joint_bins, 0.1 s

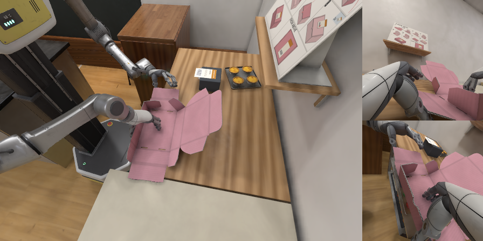R joints 35 41 -71 109 30 -57 33, 518 -96 847, -10 -12 -99, 69 70 -16, 103, tips 9 -7 133, 25 112 135, 6 113 134, -11 113 131. L joints -7 24 -32 89 11 21 49, 528 157 863, 49 -76 -43, -78 -16 -60, 104, tips 9 10 133, 25 -111 135, 6 -113 135, -12 -114 131. Torso joints 875. Base. Camera 812 -436 1478, -18 55 -81, 96 27 -3

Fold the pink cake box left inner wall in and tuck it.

128 128 128 128 128 128 128 255 128 128 128 128 128 128 128 128 128 128 128 128 130 130 129 134 133 115 137 255 128 128 128 128 128 128 128 128 128 128 128 128 128 128 128 128
